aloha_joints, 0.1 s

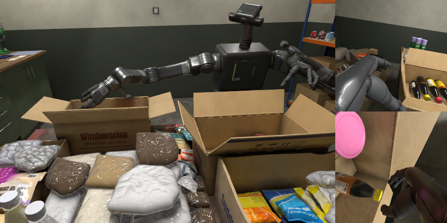R joints -22 74 55 78 36 -47 -32, 389 -858 191, -7 -87 -49, 100 -8 1, 52, tips 15 13 124, 23 81 125, 6 81 125, -10 41 66, -21 40 59. L joints 84 36 -51 142 29 -101 114, 485 62 280, 51 -59 -63, -85 -45 -27, 96, tips 15 12 123, 21 -106 124, 4 -106 125, -13 -107 122, -28 -104 102. Torso joints 146. Camera 1316 -564 577, -90 8 -42, 10 99 -2
[1.463, 0.623, -0.892, 2.470, 0.509, -1.756, 1.989, 1.00, 0.015, 0.012, 0.123, 0.021, -0.106, 0.124, 0.004, -0.106, 0.125, -0.013, -0.107, 0.122, -0.028, -0.104, 0.102, -0.388, 1.293, 0.965, 1.370, 0.629, -0.822, -0.565, 0.55, 0.015, 0.013, 0.124, 0.023, 0.081, 0.125, 0.006, 0.081, 0.125, -0.010, 0.041, 0.066, -0.021, 0.040, 0.059, 0.146]

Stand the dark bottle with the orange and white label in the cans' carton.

[1.462, 0.623, -0.893, 2.470, 0.508, -1.755, 1.989, 1.00, 0.015, 0.012, 0.123, 0.021, -0.106, 0.124, 0.004, -0.106, 0.125, -0.013, -0.107, 0.122, -0.028, -0.104, 0.102, -0.347, 1.370, 1.058, 1.329, 0.772, -0.984, -0.656, 0.55, 0.015, 0.013, 0.125, 0.023, 0.081, 0.125, 0.007, 0.081, 0.125, -0.010, 0.041, 0.066, -0.021, 0.039, 0.059, 0.146]
